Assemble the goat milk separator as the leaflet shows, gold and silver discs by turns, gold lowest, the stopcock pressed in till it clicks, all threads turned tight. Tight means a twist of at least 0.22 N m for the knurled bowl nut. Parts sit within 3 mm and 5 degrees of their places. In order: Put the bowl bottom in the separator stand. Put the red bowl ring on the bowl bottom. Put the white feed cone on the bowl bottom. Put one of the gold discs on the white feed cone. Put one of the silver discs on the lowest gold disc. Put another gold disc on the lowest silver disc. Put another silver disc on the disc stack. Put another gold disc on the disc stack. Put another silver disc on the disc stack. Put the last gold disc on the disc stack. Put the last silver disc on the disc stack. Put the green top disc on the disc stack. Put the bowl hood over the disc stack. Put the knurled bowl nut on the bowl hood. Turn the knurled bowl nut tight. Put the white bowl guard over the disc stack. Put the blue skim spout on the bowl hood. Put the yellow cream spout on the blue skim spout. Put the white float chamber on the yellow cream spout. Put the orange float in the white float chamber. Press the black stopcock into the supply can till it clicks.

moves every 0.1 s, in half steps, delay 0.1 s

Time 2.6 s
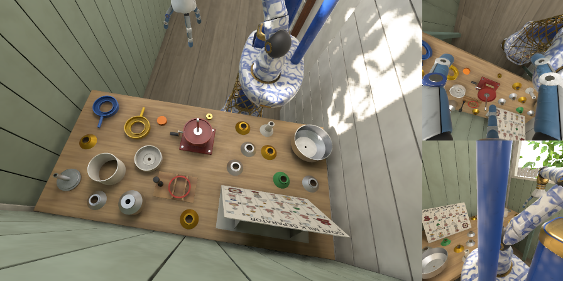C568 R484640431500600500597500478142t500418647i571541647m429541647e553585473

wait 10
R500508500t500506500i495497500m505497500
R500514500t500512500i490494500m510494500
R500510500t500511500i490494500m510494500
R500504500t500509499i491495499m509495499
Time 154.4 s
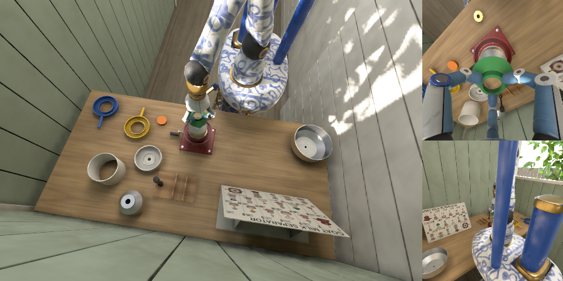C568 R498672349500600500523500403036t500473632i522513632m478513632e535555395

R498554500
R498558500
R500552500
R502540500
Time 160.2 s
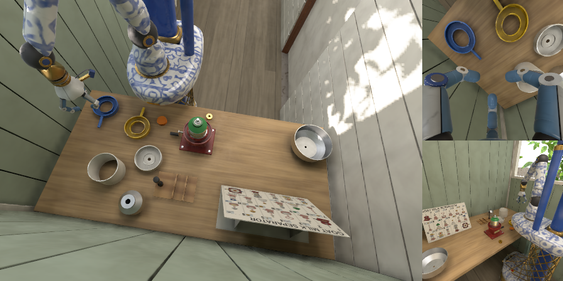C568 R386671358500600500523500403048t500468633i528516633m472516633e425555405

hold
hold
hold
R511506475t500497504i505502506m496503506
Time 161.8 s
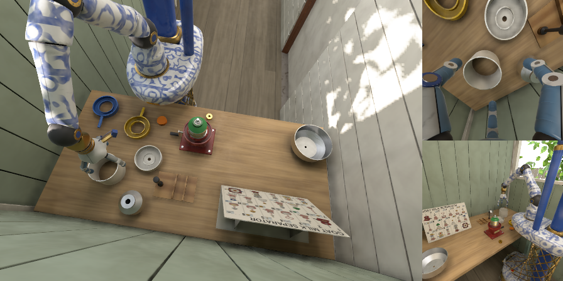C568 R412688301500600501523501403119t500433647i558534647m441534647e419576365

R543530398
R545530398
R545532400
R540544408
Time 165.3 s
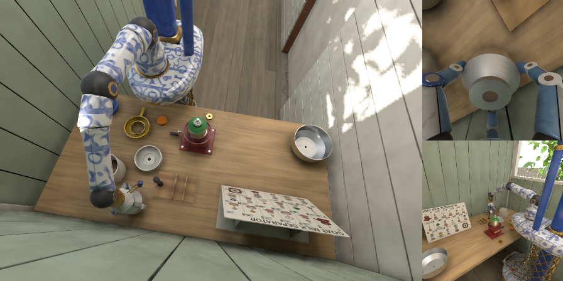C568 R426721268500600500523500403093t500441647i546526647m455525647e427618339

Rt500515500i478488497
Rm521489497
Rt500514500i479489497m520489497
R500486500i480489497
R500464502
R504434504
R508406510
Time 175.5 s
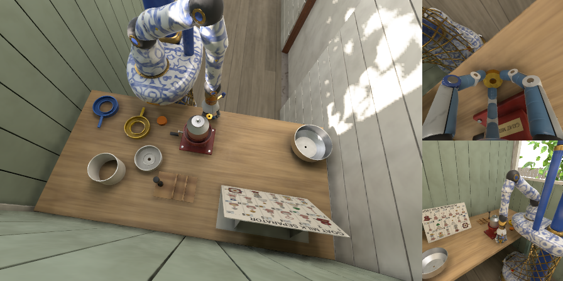C568 R513730383500600500523500403029t500477646i519512646m481510645e503587387

hold
hold
R500478500
R500452500
R498424500500496500500
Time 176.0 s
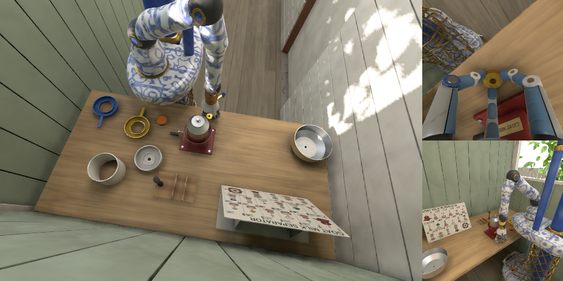C568 R513727382500600500523500403029t500477646i519511646m481510645e500583387

R498406498500490500500e409428484
R498394494500486500500e393428483
R498392490502484500500e392434493
R495392488502482502500e394442509
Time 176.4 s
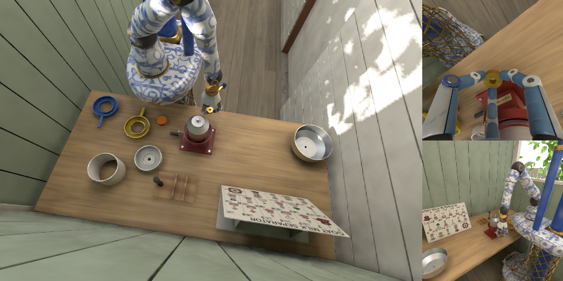C568 R513707382501600499530499405029t500477646i520511646m481510645e479567385

R493392484502482502500e401450523
R489396477502482500500e409456532
R484402465502482500500
R477418445502484502500m512495495
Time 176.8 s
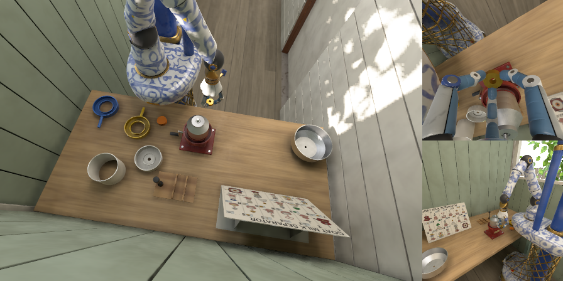C568 R511685378501600499542499409029t500477646i520511646m481510645e460557393

R470434427502484502500
R464456412502482500500
R459472404500482500500
R457486406500484502500
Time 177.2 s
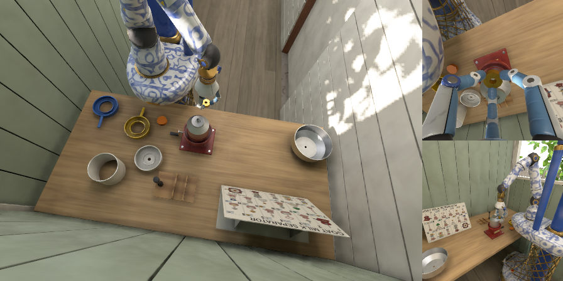C568 R504673362501600500553500415029t500477646i520511646m481511646e452556394

R462494412500486502500
R468498429498490500500
R478500451498494500500i488490493
R489502477
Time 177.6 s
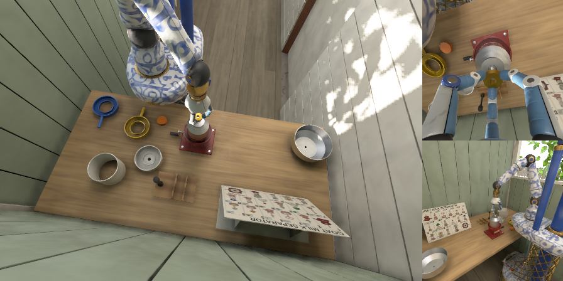C568 R496672345500600501561500420029t500477646i520511646m481511646e449558387

hold
hold
hold
hold
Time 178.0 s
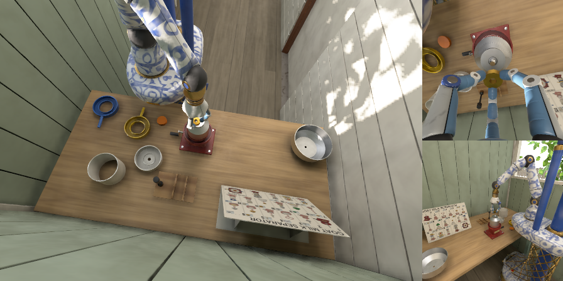C568 R496672343500600500561500421029t500477646i520511646m481511645e449558387

R505500512
R507504522
R509506526
R509510524
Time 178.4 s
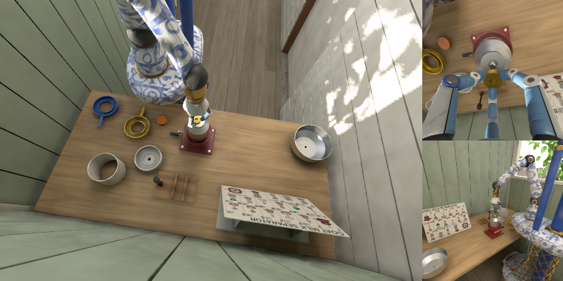C568 R497672346500600500561500421029t500477646i520511646m481511645e450558388

R507518516
R502522508
R500514502
R500504500
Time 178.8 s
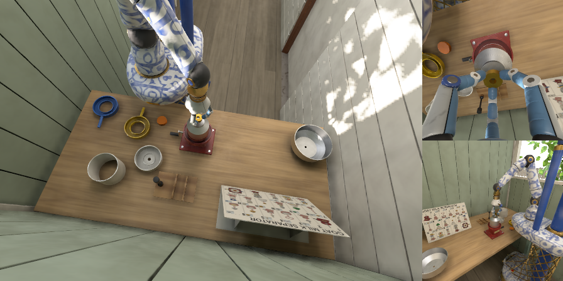C568 R498676349500600500561500421029t500477646i520511646m481511645e451558386

hold
hold
R500506500
R500510500
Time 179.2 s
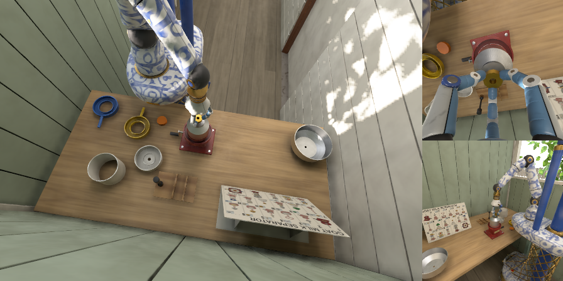C568 R498677349500600500561500421029t500477646i520511646m481511645e451559386

hold
hold
hold
R500500502500540500500t500516492i479487488m519490489
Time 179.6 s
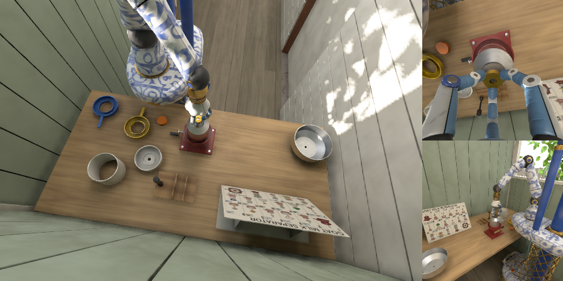C568 R498678349500600500561500421029t500477646i520511646m481511646e451559385

R500500502500580500500t500521489i473484483m526487484
R502500500500596500500t500522489i472483482m526486484
R502498500500598500500
R502498500500598500500
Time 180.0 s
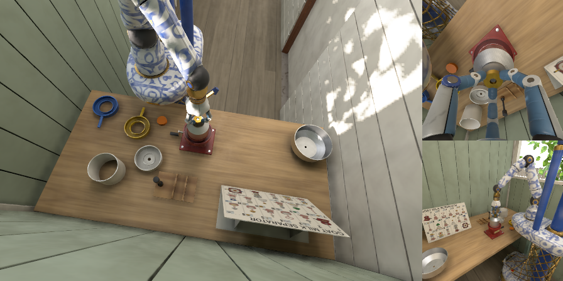C568 R497678349500600500502500400028t500478645i520511646m482510645e454558388

R502498500500598500500
R502498500500598500500
R502498500500598502500
R502498498500598502500
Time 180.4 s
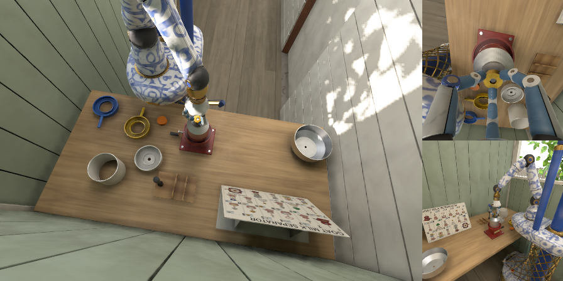C568 R498678349500600500436500423028t500478645i520511646m482511645e457558390

R502498498500600500500
R500498498498598500500
R500498498498598502500
R500498498500598502500
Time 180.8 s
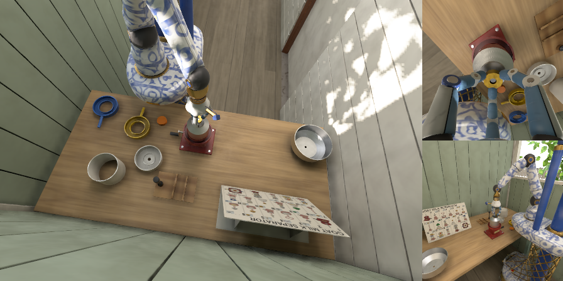C568 R498678349500600500401500484027t500478645i520511646m482510645e460558392

R500498498500598500500
R500498498500598500500
R500498498500592500500
R500498498500558500500
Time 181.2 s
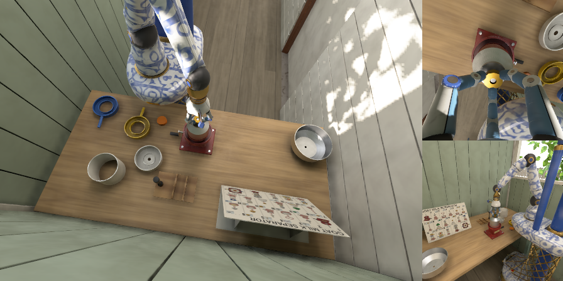C568 R498678349500600500415500552027t500478645i520511646m482511645e462558393

R498498500500522500500
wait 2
Rt500516493i478487488m520489489
Rt500506498i492495497m507496497
Rt500499500i501500500m500501500
Rt500499500i501501500m499501500
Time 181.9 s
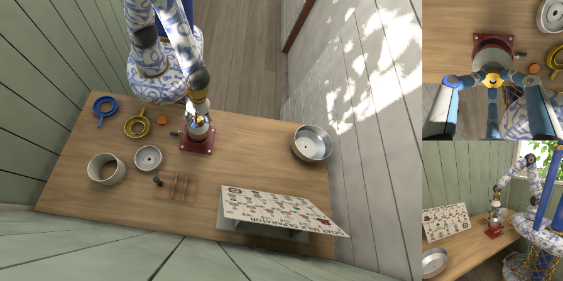C568 R498678349500600500420500560031t500476646i521511646m480511646e462558394

R500500498t500499500i501501500m499501500
Rt500499500i502501500m499501500
Rt500495500i505503500m495503500
Rt500493500m494504500
Rt500495500
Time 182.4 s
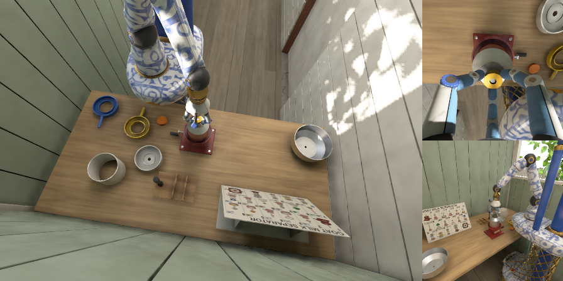C568 R498678349500600500420500560038t500473646i524513646m477513646e462558394

hold
Rt500499500i501501500
hold
R500500500498492500500
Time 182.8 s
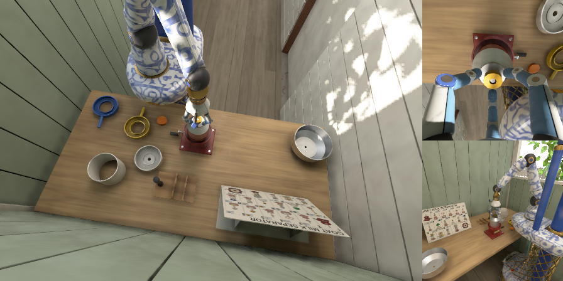C568 R498678349500600500420500560046t500469646i527515646m473516646e462558394

R500500500498456500500
R500500500500414500500
R500500500500394500500
R500498500500390500500e481502487
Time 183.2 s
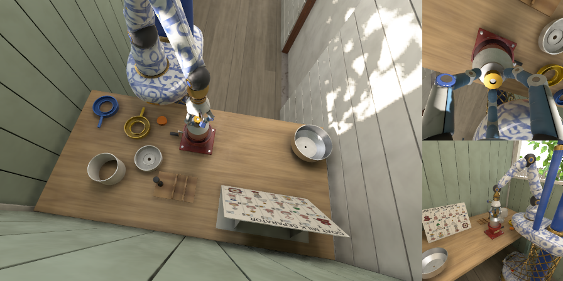C568 R498678349500600500401500513046t500469646i527515646m473516646e461558393

R500498500500390500500
R498500500502390500500
R500500500502390500500
R500500500500390500500
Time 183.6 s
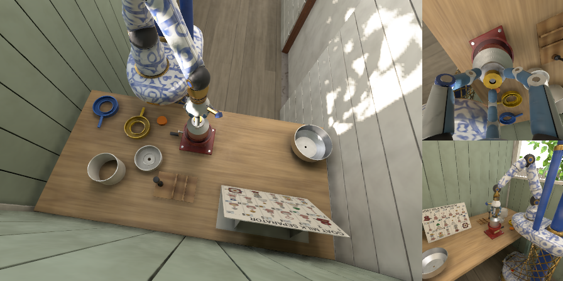C568 R498678349500600500422500437047t500469646i527516646m473516646e457558390

R500500500500390498500
R498500500502390500500
R498500500502390500500
R500500500500388500500
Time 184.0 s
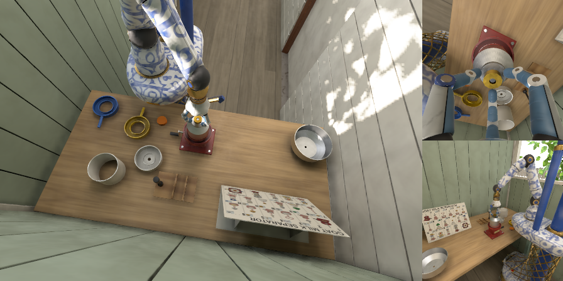C568 R498678349500600500492500400047t500469646i527516646m473516646e455558388

R500498500500390498500
R500498500500390500500
R500500498500390500500
R502500500502390500500e477508477
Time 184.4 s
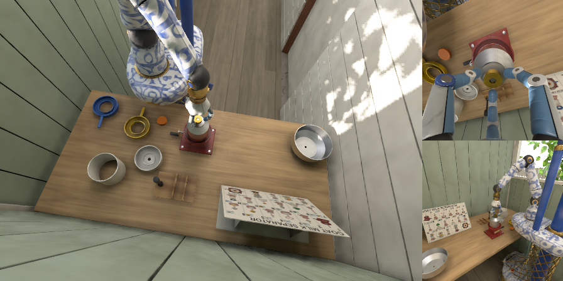C568 R498678349500600500567500425047t500469646i527516646m473516646e452559386

R500500500502390500500
R498500500500390500500
R500500500500390500500
R500500500500390500500
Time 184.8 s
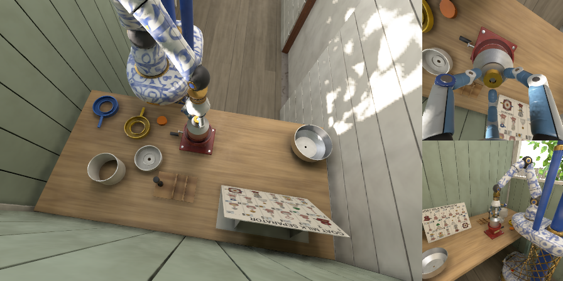C568 R498678349500600500600500497047t500469646i527516646m473516646e447561381

R500500500500390500500
R500500500500390500500
R500500500502390500500
R500500500502390500500e464522466
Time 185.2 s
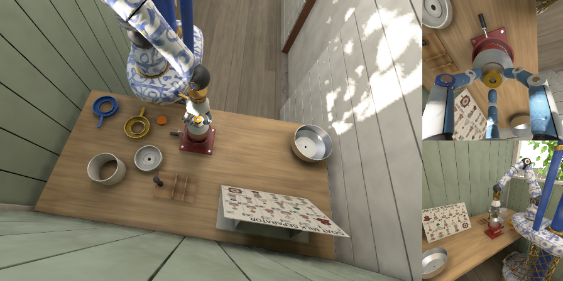C568 R498678349500600500571500570047t500469646i527516646m473516646e441564376

R500498498500390500500
R500498500500390500500
R500500500500390500500
R498500500500390500500
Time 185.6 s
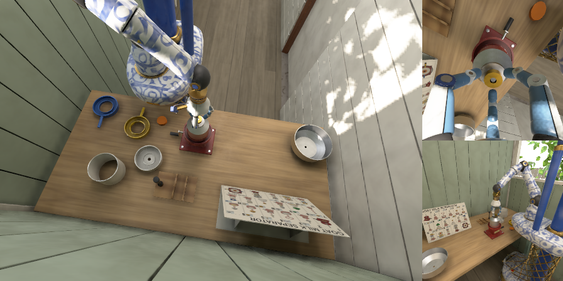C568 R498677349499600500499500600047t500469646i527516646m473516646e434569369

R498500500500390498500
R500500500500396498500
R500500500500434500500
hold
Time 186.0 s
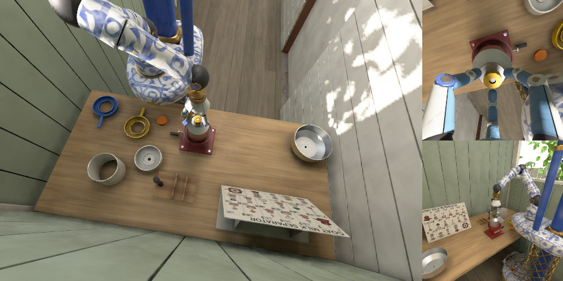C568 R498677349500600500436500577047t500469646i527516646m473516646e428575363

hold
R500500500500500500500
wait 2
R500500502
R500500504
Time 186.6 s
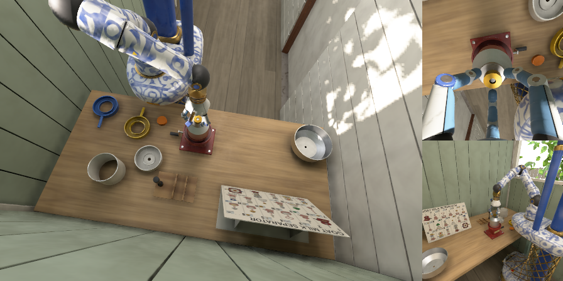C568 R498677349500600500434500576047t500469646i527516646m473516646e428575363

hold
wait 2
Rt500504500i496498500m503498500
hold
hold
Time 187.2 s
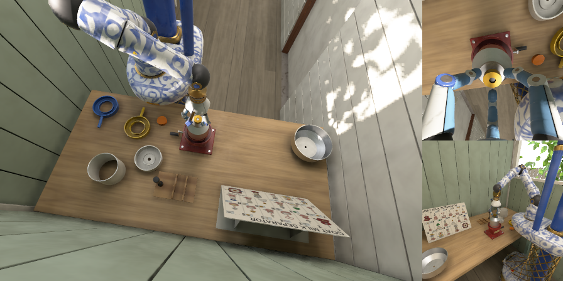C568 R498677349500600500435500576043t500471646i525515646m474515646e428575363

Rt500504500i496498500m503498500
Ri496498501m503498501
Rt500504501m503498501
Rt500504500i496497500m504498500
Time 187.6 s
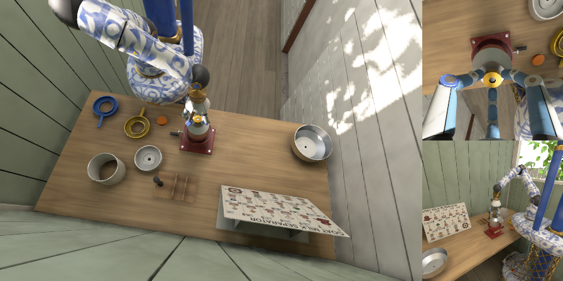C568 R498677349500600500435500576035t500475646i521513647m477513647e428575363

Rt500499500i500500499m505497500
Ri500500499m505497500
Rt500502500i497498499m501499500
Rt500511496i486492494m511494494
Rt500517494i480488490m517490490
